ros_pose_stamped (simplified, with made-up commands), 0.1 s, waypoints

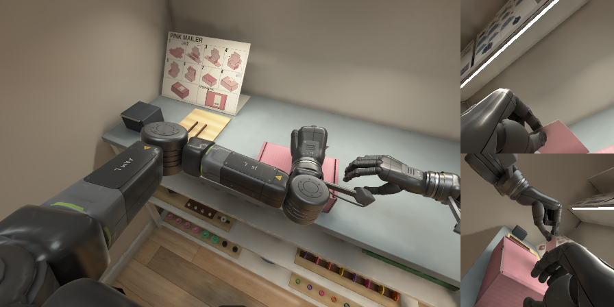R 508 -143 961, 9 61 -79, 12 78 62, 30, tips 15 24 124, 21 69 126, 4 69 125, -12 70 122, -27 72 109. L 536 -14 1038, 76 1 -65, -64 -13 -76, 0, tips 16 -43 123, 17 -52 125, 7 -45 63, -10 -43 56, -22 -42 51. Base. Head 23 44. Camera 79 29 1412, 65 28 -71, 38 -92 -1
right_pose: {position: {x: 0.5079, y: -0.1432, z: 0.9613}, orientation: {x: 0.074, y: 0.942, z: 0.326, w: 0.024}}
right_gripper: {position: 0.0297}
right_thumb: {thumb_x: 0.0150, thumb_y: 0.0244, thumb_z: 0.1241}
right_index: {index_x: 0.0211, index_y: 0.0694, index_z: 0.1256}
right_middle: {middle_x: 0.0041, middle_y: 0.0689, middle_z: 0.1248}
right_ring: {ring_x: -0.0123, ring_y: 0.0698, ring_z: 0.1216}
right_little: {little_x: -0.0273, little_y: 0.0719, little_z: 0.1093}
left_pose: {position: {x: 0.5362, y: -0.0137, z: 1.0376}, orientation: {x: -0.682, y: 0.599, z: -0.313, w: 0.281}}
left_gripper: {position: 0.0000}
left_thumb: {thumb_x: 0.0155, thumb_y: -0.0426, thumb_z: 0.1232}
left_index: {index_x: 0.0169, index_y: -0.0517, index_z: 0.1253}
left_middle: {middle_x: 0.0066, middle_y: -0.0449, middle_z: 0.0628}
left_ring: {ring_x: -0.0098, ring_y: -0.0429, ring_z: 0.0557}
left_little: {little_x: -0.0217, little_y: -0.0416, little_z: 0.0512}
base: {forward: 0.0000, left: 0.0000, turn_left: 0.000}
head: {pan: 0.395, tilt: 0.769}

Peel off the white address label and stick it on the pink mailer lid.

right_pose: {position: {x: 0.5113, y: -0.1292, z: 0.9457}, orientation: {x: 0.075, y: 0.942, z: 0.325, w: 0.026}}
right_gripper: {position: 0.0303}
right_thumb: {thumb_x: 0.0151, thumb_y: 0.0242, thumb_z: 0.1242}
right_index: {index_x: 0.0211, index_y: 0.0697, index_z: 0.1250}
right_middle: {middle_x: 0.0041, middle_y: 0.0687, middle_z: 0.1249}
right_ring: {ring_x: -0.0123, ring_y: 0.0698, ring_z: 0.1217}
right_little: {little_x: -0.0274, little_y: 0.0722, little_z: 0.1093}
left_pose: {position: {x: 0.5362, y: -0.0125, z: 1.0313}, orientation: {x: -0.682, y: 0.599, z: -0.313, w: 0.281}}
left_thumb: {thumb_x: 0.0183, thumb_y: -0.0578, thumb_z: 0.1171}
left_index: {index_x: 0.0209, index_y: -0.0303, index_z: 0.1151}
left_middle: {middle_x: 0.0066, middle_y: -0.0449, middle_z: 0.0627}
left_ring: {ring_x: -0.0100, ring_y: -0.0423, ring_z: 0.0560}
left_little: {little_x: -0.0211, little_y: -0.0407, little_z: 0.0519}
base: {forward: 0.0000, left: 0.0004, turn_left: 0.000}
head: {pan: 0.392, tilt: 0.769}
